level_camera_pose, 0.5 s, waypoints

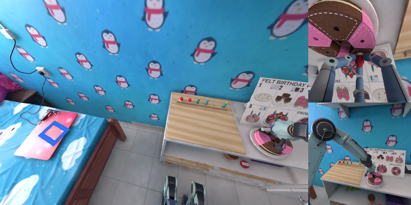R 643 531 252, 32 83 45, -44 -29 85, 22, tips 0 -19 146, 17 9 147, -17 9 146. Base. Camera 615, 0 77 64, 100 0 0
R661633313532583545456471585022t500500500i500500500m500500500 B500500500

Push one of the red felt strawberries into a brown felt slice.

R661634313532583545455471585019t500502499i498499499m501499500
